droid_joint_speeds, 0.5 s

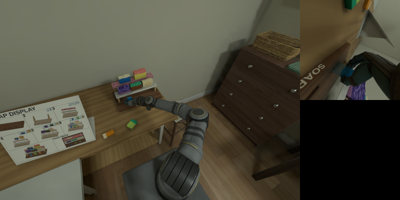R joints 62 97 71 89 -33 10 -142, 644 7 40, 89 -2 -46, 1 100 -3, 31, tips 13 17 105, 20 61 105, 6 60 106. Torso joints 584. Base. Camera 12 126 735, 61 -28 -74, -41 -91 0

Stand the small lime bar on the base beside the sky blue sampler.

[0.00, 0.00, 0.00, 0.00, 0.00, 0.00, 0.00, 0.51, 0.000, -0.007, 0.000, 0.000, 0.006, 0.000, -0.002, 0.009, -0.002, 0.000, 0.000, 0.000, 0.000]
